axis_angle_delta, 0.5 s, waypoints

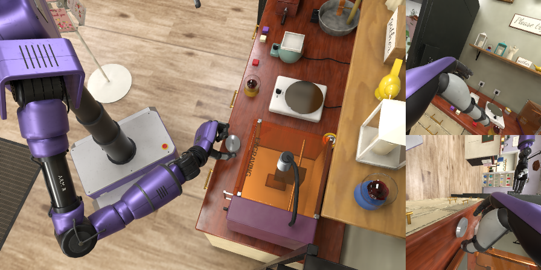R 556 -526 947, 71 -18 -68, 24 97 0, 77, tips 27 11 218, 27 152 219, 11 76 130, -17 70 115, -37 69 105. L 811 50 1248, 15 -92 -36, -95 -2 -32, 168, tips 26 18 216, 37 -182 218, 7 -183 219, -22 -184 213, -49 -181 180. Camera 294 -1059 2464, 11 37 -92, 89 -46 -8

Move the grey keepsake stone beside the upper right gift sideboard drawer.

right position: 1.7 -0.4 -4.4; rotation: 0.97 0.18 -0.17 0.1; gripper: 7.7; thumb: 0.0 0.0 0.0; index: 0.0 0.0 0.0; middle: 0.0 0.0 -0.1; ring: 0.0 0.0 0.0; little: 0.0 0.0 0.0
left position: 0.0 -0.1 0.0; rotation: -0.66 0.25 -0.70 0.1
